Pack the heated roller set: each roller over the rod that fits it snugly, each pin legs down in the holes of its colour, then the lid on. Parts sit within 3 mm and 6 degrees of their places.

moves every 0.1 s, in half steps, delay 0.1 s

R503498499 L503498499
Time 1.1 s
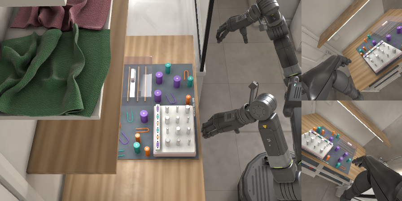C556 R585780519500600500400500510096t515488623i521606624m504606625r487607622l472604602e644793550 L561778407500600500600500490096t515512623i521394624m504394625r487393622l472396602e615784356

B503500499
B512500495
B525499490
B537498486
B546497482
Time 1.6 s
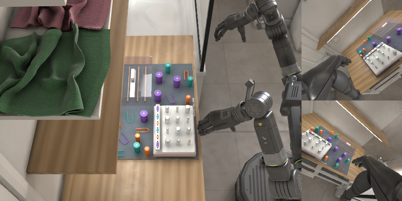C556 R580780522500600500401500512096t515488623i521606624m504606625r487607622l472604602e638793552 L552778412500600500599500488096t515512623i521394624m504394625r487393622l472396602e605784360

B554497479
B558497477
B559497477
B556497478
B552497480
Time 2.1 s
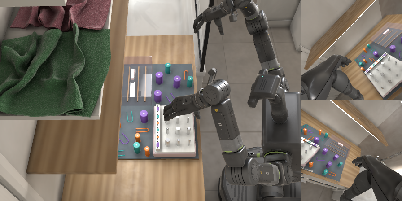C556 R557780537500600500402500520096t515488623i521606624m504606625r487607622l472604602e619793561 L521779428501600500598499480096t515512623i521394624m504394625r487393622l472396602e570784372

B545498482
B535498486
B523499490
B511499496
hold
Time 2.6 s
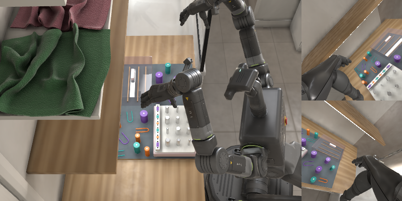C556 R546780546500600500403500524096t515488623i521606624m504606625r487607622l472604602e609793567 L505778439501600500597499476096t515512623i521394624m504394625r487393622l472396602e552783380

hold
hold
hold
hold
hold
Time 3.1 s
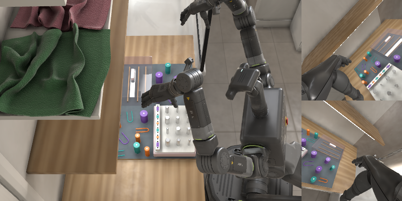C556 R546780545500600500403500524096t515488623i521606624m504606625r487607622l472604602e608793567 L505778438500600500597500476096t515512623i521394624m504394625r487393622l472396602e552784380

hold
hold
hold
hold
hold
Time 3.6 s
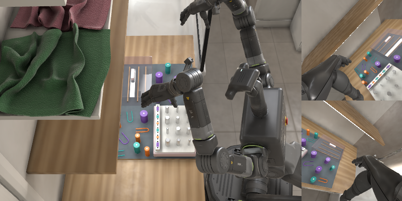C556 R546780545500600500403500524096t515488623i521606624m504606625r487607622l472604602e608793567 L506778438500600500597500476096t515512623i521394624m504394625r487393622l472396602e552784380

Li501500500r500505501
Lm501500500r500528499l501515506
Li502500500m502500500r501560478l505546502
Lr502559452l507563478
Lr504535447l506548454
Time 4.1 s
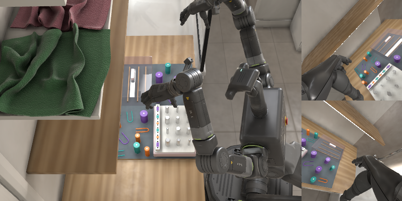C556 R546780545500600500403500524096t515488623i521606624m504606625r487607622l472604602e608793567 L506778438500600500597500476096t515512623i523395624m506394625r488451601l475441604e552784380

Ll503520458
Ll501502479
Ll500499493
Lr500500499l500499497
Ri501500500r500495501 Ll500499497
Rm501500500r500472499l501485506
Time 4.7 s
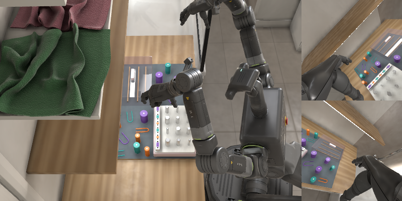C556 R546780545500600500403500524096t515488623i521606624m504606625r487607622l472604602e608793567 L506778438500600500597500476096t515512623i523394624m506394625r490460566l478461561e552784380

Ri502500500m502500500r501440477l505454502
Rr502441452l507437478 Ll501500500
Rr505465447l506452454
Rr503492467l505480457
Rr500499491l501499478
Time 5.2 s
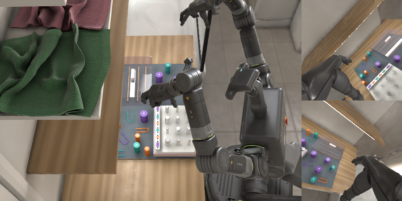C556 R546780545500600500403500524096t515488623i523606624m506606625r490540579l478540584e608793567 L506778438500600500597500476096t515512623i523394624m506394625r490460566l479461560e552784380

Rr500500498l501500496
R500504496t500502501i501499501m500498500r499500498l500501497 L502504501t500498501i501501501m500501500
R495518490r500500498l500500498 L497518507500502500500
R490536481500502500500t500504501i500496501m500496500r500500498l500501498 L490534515500506500500t500496501i500504501m500504500
R486552475500504500500t500505501m500496500l500500499 L484552524500508500500t500495501i500505501
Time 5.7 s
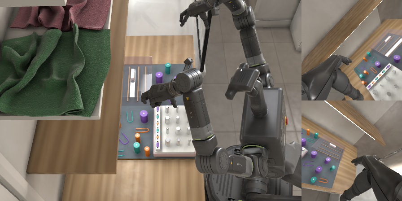C556 R546783544500600500403500524096t515490624i524603625m506605625r490540567l479539560e608795569 L505781440500600500597500475096t515510624i524397625m506395625r490460566l479461560e550785379

R483562472500504500500t500503501i500501500m500499500 L480564529500508500500t500497501i500499500m500501500
R483564472500504500500t500503500i500500499m500496500 L482568532500508500500t500497500i500499499m500504500
R481564471t500505500i500501499m500495500 L482566532502510501500t500495500m500505500e476530491
R482564470500504500500t500504500i500500499 L482568532502510501500t500496500i500500499
R483564470t500504500i501498498m501495500 L480568529500508500500t500496500i500502499m500505500
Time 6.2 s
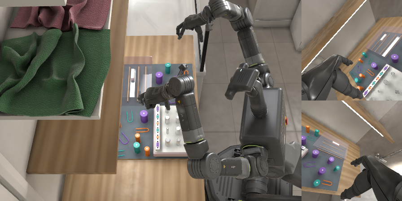C556 R541799538500600500404500527085t515497625i523596627m506598625r490540566l479539560e606802573 L500797448500600500595500467086t515503625i523404627m506401625r490460566l479461560e544793377

R482564470500504500500t499500500i501500499m501500500e495516509 L482568532500508500500t500496500i501503498m500505500
R481564471t500505501i500505499m500498500r500501499l500500499 L482568532500510500500t500496500i501497498m500505500
R483564472500504500500t500503500i500503499m500496500r500501500l501500500 L482568532502510501500t500496500i501489497m500505500
R483564472i500495499m500495500 L480568531502510501500t500496500m501505500
R481564471499504502500t500501499m500495500l500500501 L479570533502508501500t500496500m501505500e478530507
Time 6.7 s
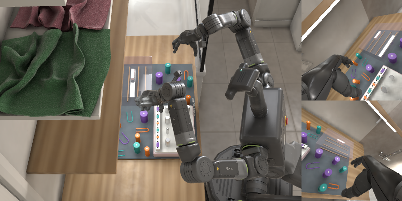C556 R536816531500600500405500530079t515501625i524598627m506594625r490540565l479539559e604807575 L495815456500600500592500460079t515498625i524399626m506408625r490460566l479461560e537801377

R481564471t500505499m500495500 L481568533500508500500t500496500m500505500
R481566471500504500500t500504500i500495499m500495500 L484568532500510500500t500496500m500505500
R481564471t500505500i500489500m500495500 L482566532500510500500t499496500m500505500
R481564471500504500500t500505500i500490500m500495500 L480568531502508501500m500505500
R483560472i500496500m500495500 L482562530502508501500t500497500m500505500
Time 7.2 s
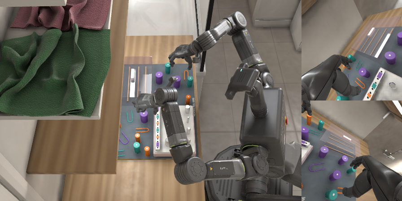C556 R530832524500600500406500533064t515506624i524584626m506586625r490541566l478539560e598811575 L489833464500600500588499453071t515492625i524396625m506416625r490460566l479461560e532809380

R487548478500504500500t500505500i500497500m500495500 L487548523500506500500t500497500m500504500
R491532484t500505500m500496500 L492530514499504502500e494508511
R499514491t500503500i500498500m500499500l500500499 L498512506t500497500e499502504
Rt500507500i500496500m500497500r500500499l501500498e501496498 Lt500497500
R503496499t499500500i500499500m500499500r500499500l501500500
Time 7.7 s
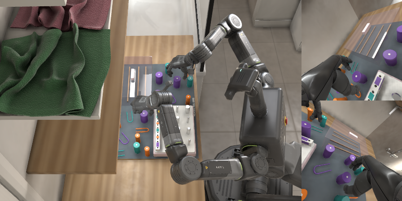C556 R528842520500600500406500535052t515513624i524580626m506581625r490541566l478539560e595813574 L486842469500600500586500450065t515488625i524396625m506420625r490460566l479461560e530812382

Rt500501500 Li499504501m500502500
Rr500500501l500500501 L501500498t500501500i499502501m499500500
Lt500499500i500507500m500499500
Li500511500m500499500
R501496496 Li500511500
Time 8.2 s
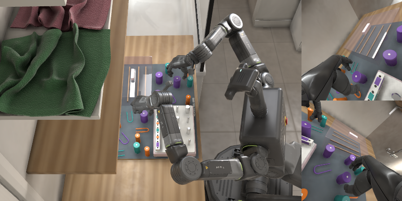C556 R528842520500600500406500535049t515515624i524579626m506579625r490540566l479539560e596812574 L486842469500600500586500450061t515487625i523400626m506421625r490460566l479461560e530812382

Li500510500
Li500511500
R503496499 Lt500501500i500505500
Lt500495500i500499500m500503500r500500499l500500499
Lt500500499i500501500m500501500r499500500l500501500
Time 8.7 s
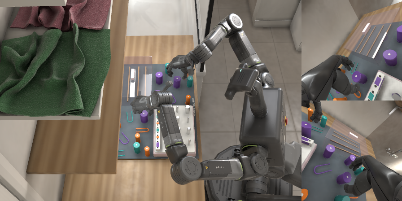C556 R528842520500600500406500535049t515515624i524579626m506579625r490540566l479539560e596812574 L486842469500600500586500450052t515486625i524417626m506420625r490460566l479461560e530812382

L503510499t500499500i500501500r499500500l500501500
L504526500501502498500t500495499i500506499m500502499r500500499l500500499
L504538500t500501500i500504500m500499500r501500500l500499500
L503536499i500503500
L503522499r500500501
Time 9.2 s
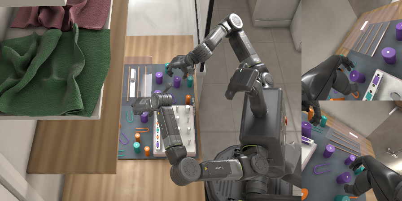C556 R528842520500600500406500535049t515515624i524579626m506579625r490540566l479539560e596812574 L487848469501600500586500449046t515483624i524420625m506422625r490460565l478461559e529815381

hold
hold
Lt500498500i500502500m500502500
Lt500493500i500507500m500507500
Lt500488500i500512500m500512500
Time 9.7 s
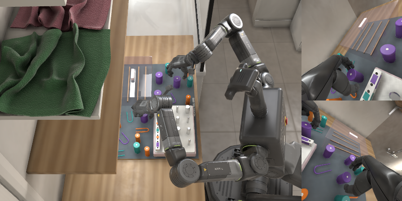C556 R528842520500600500406500535049t515515624i524579626m506579625r490540566l479539560e596812574 L487850469501600500586500449045t515483624i524423626m506423625r490460566l478461560e529816381

Lt500489500i500512500m500512500
Lt500499500i500501500m500501500
Lt500496499i500502499m500501499r500500499l501500499
Lt501489497i499504498m500503497r500500497l501500497
Lt501487497i499507498m500506498
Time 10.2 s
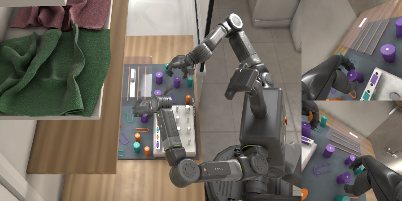C556 R528842520500600500406500535049t515515624i524579626m506579625r490540566l479539560e596812574 L487850469501600500586500449030t515476624i524430625m506430625r490460565l479461559e529816381

Lr500500497
L501484498t501488498i499508499m500507499r500500497l500500498
L503468499m500507498l501500498
L510446497r500500497l501500498
L520432493r500500497l500499498
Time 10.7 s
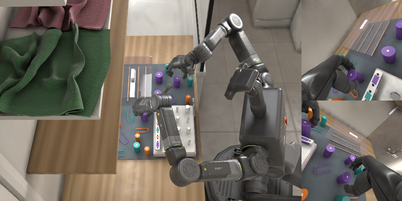C556 R528842520500600500406500535049t515515624i524579626m506579625r490540566l479539560e596812574 L487844469500600500586500449029t515475624i524431626m506431625r490460561l479460555e529814381

L537430486e517466494
L557434479t501487497r500499497l500500498e522464482
L572440474l500499498e524466475
L582442471e526468471
L580452470
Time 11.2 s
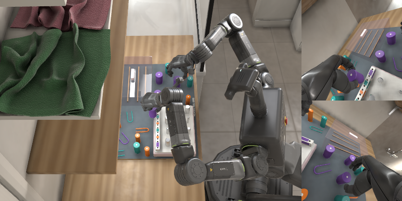C556 R528841520500600500406500535049t515515624i524579626m506579625r490540566l479539560e596812574 L499830465500600500586500449029t515475624i524431626m506431625r490460557l478459552e534807378

L575456473r499499499l500499499
L557464479
L540474485
L522486491m500506498r500498499
hold
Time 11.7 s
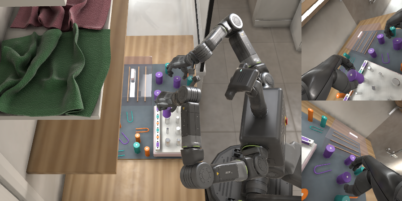C556 R528842520500600500406500535049t515515624i524579626m506579625r490540566l479539560e596812574 L514821459500600500586500449029t515475624i524431626m506431625r490458556l478458551e539801373

hold
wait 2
L503496499
L503494497
hold
hold
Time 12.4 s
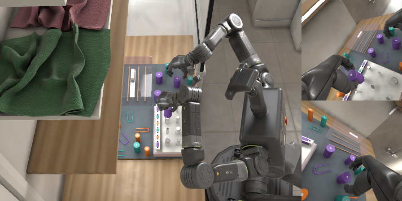C556 R528842520500600500406500535049t515515624i524579626m506579625r490540566l479539560e596812574 L514821459501600500586500449029t515475624i524431626m506431625r490457556l478458551e539801373

hold
L500512500
L500528500502500501500
L500536500503500499500
R501502498 L500532500
R503514499 L502530501e497510492
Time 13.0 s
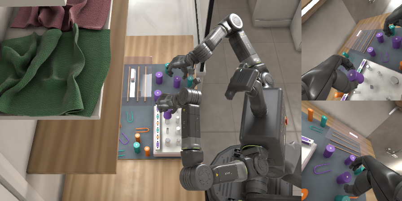C556 R528842520500600500406500535049t515515624i524579626m506579625r490540566l479539560e595812574 L514826460501600501586500449029t515475624i524431626m506431625r490457556l478458551e538804371

R503530499 L503530499
R503536499 L503538499
R501534498t500503500i500497500m500497500 L501548498
R501520498t500508500i500491500m500492500 L501546498
Rt500512500i500487500m500488500 L503534499t500490498i500505499m500504499
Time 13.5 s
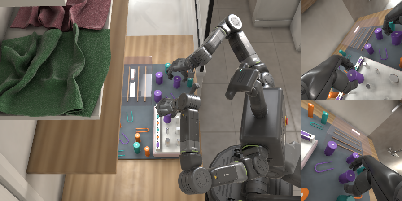C556 R528849519500600500406500535047t515516624i524577626m506578625r490540566l479539560e595815575 L514837460501600501586500449029t515475624i524431626m506431625r490457556l478458551e536808369

R503498499t500511500i500489500m500488500 L503516499t500497500i500502500m500501500
Rt500503500m500495500 Lt500501500i500499500m500499500
Ri500498499m500499499 L503498499t500501500i499499500m500499500
Rt501508498i499496498m500498498r500500498l500501498 Lt500502500i499498500m500498500
Rt501515496i499495498m500495497r500500497l501500497 Lt500502500i500498500m500498500
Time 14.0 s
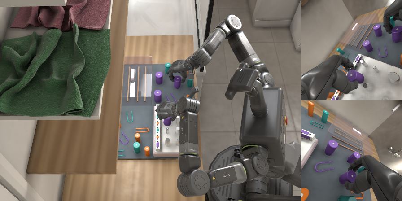C556 R528850519500600500406500535031t515522625i524567626m506569626r490540566l479539560e595815575 L514840460501600501586500449032t515477625i524430626m506430625r490457556l478458551e536809368

Ri499494498l501500497 Lt500505500i500494500m500495500r500501501l500501501
Rt501514497i499492498m500493498r500500497l501500497 Lr500501502l500500503
Rr500500497 Lr500501505l500501504
Rl500500498 Lr500501504l501502506
R503494499r500500497l500500498 L501494498r500501506
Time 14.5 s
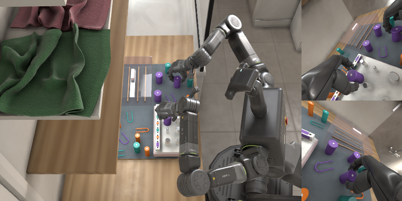C556 R528850519500600500406500535029t515525624i524567625m506569625r491540562l479539556e595815575 L514840460501600501586500449043t515482624i523424626m506425625r490458558l478458553e536809368

R503478497 L501476498i500501500r500501505l500501502
R503458493499496502500r499500497l500501498 L499458497500498500500r500501505l500500502
R509446471499484502500 L485456484500486500500r500500502
R513446447500470500500 L466468466500474500500r500500501e513482494
R520446420500456500500r500501499l500501498 L443490446499460502500
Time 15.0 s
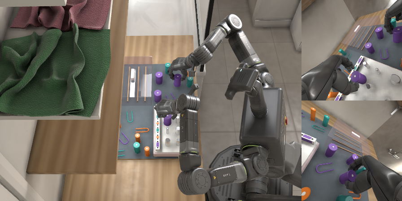C556 R529842516500600500404500529029t515524624i524567625m506569625r490540558l479540553e594812573 L512834458501600501589500454043t515482624i523424626m506424625r490460565l478460559e538806369

R522446403500448500500 L431508433499450502500l501501501
R525448394500444500500e470472465 L421522425498442499500
R525448394500442500500r500501499l500501499 L418526424498440499500
R526450397500444500500 L419526427497440501500
R525452405500446500500 L425522431499444504500e495506502
